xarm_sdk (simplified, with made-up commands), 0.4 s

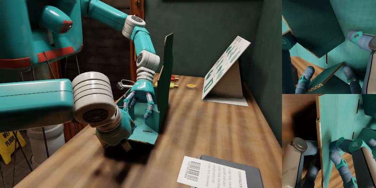R 430 -235 49, 4 63 -78, 73 51 45, 6, tips 0 -10 120, 9 0 119, 0 9 119, -10 0 119. L 438 -80 34, -2 -65 -76, -70 55 -45, 73, tips 0 43 123, 44 0 124, 0 -44 123, -43 0 123. Base. Camera 563 -654 340, -19 92 -35, 98 20 1
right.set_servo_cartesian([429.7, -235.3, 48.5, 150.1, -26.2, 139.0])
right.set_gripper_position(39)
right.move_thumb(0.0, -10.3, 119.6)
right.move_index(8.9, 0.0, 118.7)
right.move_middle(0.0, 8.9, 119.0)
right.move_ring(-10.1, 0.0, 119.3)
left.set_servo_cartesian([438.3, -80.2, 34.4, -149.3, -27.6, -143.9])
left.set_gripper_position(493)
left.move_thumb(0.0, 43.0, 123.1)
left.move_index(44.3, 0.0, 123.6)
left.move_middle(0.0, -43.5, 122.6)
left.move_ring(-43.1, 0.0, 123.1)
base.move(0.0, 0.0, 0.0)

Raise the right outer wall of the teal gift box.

right.set_servo_cartesian([430.3, -205.1, 94.6, 161.2, -18.0, 135.2])
right.set_gripper_position(0)
right.move_thumb(0.0, 1.7, 111.6)
right.move_index(-9.1, 1.0, 105.7)
right.move_middle(0.0, -11.6, 103.8)
right.move_ring(10.5, 1.0, 104.1)
left.set_servo_cartesian([437.8, -79.9, 23.9, -149.0, -27.4, -144.1])
left.set_gripper_position(567)
left.move_thumb(0.0, 54.0, 123.1)
left.move_index(43.3, 0.0, 122.6)
left.move_middle(0.0, -43.5, 123.6)
left.move_ring(-53.0, 0.0, 123.9)
base.move(0.1, 0.0, 0.0)
